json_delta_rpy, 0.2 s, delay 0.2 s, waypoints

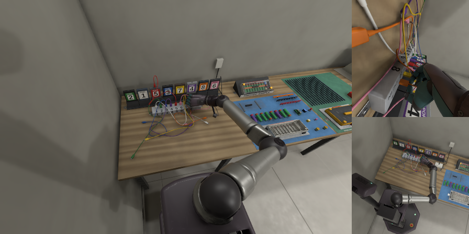R 676 -89 63, 87 22 -43, -23 97 5, 0, tips 18 36 106, 19 56 108, 6 43 74, -10 40 66, -21 39 60. Base. Camera 13 138 760, 60 -12 -79, -19 -98 0

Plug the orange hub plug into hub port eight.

{"arm": {"position": {"x": -0.3, "y": -2.7, "z": -8.4}, "rotation": {"roll": -0.5, "pitch": 0.1, "yaw": 0.1}, "grip": 0.01, "thumb": {"thumb_x": 4.3, "thumb_y": -1.3, "thumb_z": 0.6}, "index": {"index_x": 0.6, "index_y": -2.0, "index_z": -0.5}, "middle": {"middle_x": 0.2, "middle_y": -0.6, "middle_z": -0.3}, "ring": {"ring_x": -0.4, "ring_y": 0.2, "ring_z": -0.6}, "little": {"little_x": 0.3, "little_y": 0.1, "little_z": -1.0}}, "base": {"forward": -0.5, "left": -0.5, "turn_left": 0.0}}
